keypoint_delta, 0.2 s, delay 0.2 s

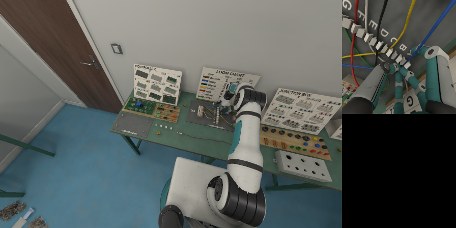R 441 888 641, 0 100 -1, 52 0 86, 7, tips 0 -9 147, 53 -17 146, 5 7 147, -10 14 146, -53 -17 147. Base. Camera 1760, 0 83 55, 100 0 0

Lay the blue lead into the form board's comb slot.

R498502498502501504497501496t500500500i500500500m500500500r500500500l500500500 B500500500
